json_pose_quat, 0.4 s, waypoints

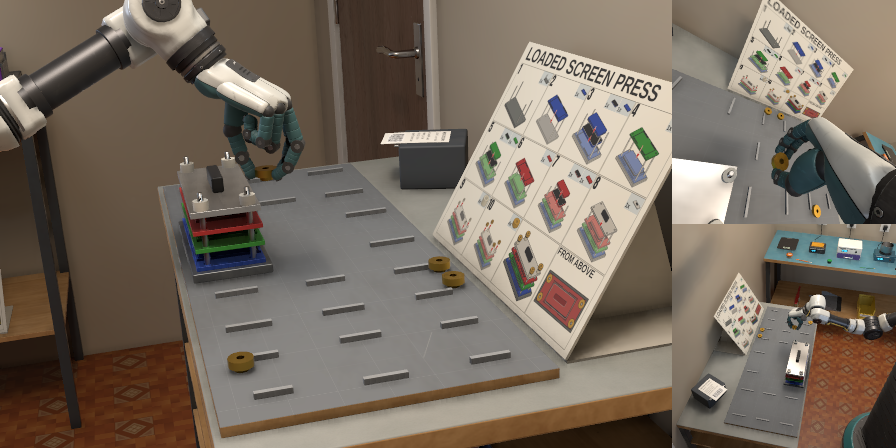R 602 -398 1027, 0 0 -100, 77 -64 1, 19, tips 15 29 124, 24 63 125, 6 63 125, -10 42 56, -22 42 51. Base. Camera 72 -1400 1327, 50 80 -32, 83 -55 -7
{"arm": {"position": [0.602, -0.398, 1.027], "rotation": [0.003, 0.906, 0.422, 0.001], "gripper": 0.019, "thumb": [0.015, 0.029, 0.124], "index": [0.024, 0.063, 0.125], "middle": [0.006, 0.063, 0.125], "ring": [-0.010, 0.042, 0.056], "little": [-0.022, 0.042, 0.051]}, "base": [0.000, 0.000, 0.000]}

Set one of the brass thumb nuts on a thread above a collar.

{"arm": {"position": [0.604, -0.403, 1.023], "rotation": [0.000, 0.906, 0.422, 0.001], "gripper": 0.004, "thumb": [0.017, 0.046, 0.119], "index": [0.023, 0.055, 0.123], "middle": [0.006, 0.055, 0.122], "ring": [-0.011, 0.042, 0.056], "little": [-0.021, 0.041, 0.051]}, "base": [-0.003, 0.005, 0.004]}
